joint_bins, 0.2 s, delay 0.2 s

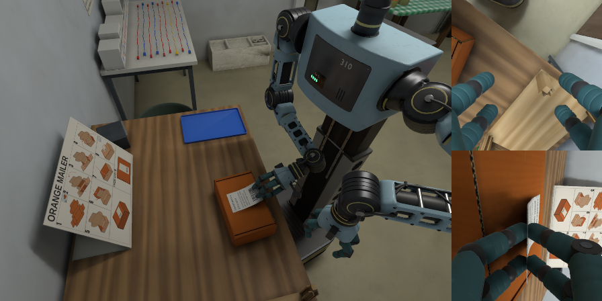R joints 4 2 -79 89 -59 -89 91, 348 45 108, 88 -17 -45, 45 -8 89, 0, tips 19 -5 131, 19 7 130, -19 6 130, -19 -6 130. L joints 48 88 -58 135 82 -84 -23, 332 309 249, -1 0 -100, -34 94 0, 60, tips 19 38 131, 19 -38 131, -19 -38 131, -19 37 131. Torso joints 832. Base. Camera 680 408 897, -31 -57 -76, -88 48 0

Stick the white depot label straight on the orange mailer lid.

126 128 140 142 151 129 110 0 128 124 129 128 134 130 128 134 130 128 123 130 128 128 128 128 128 128 128 136 128 128 128 128 128 128 128 128 128 128 128 128 128 128 128 128
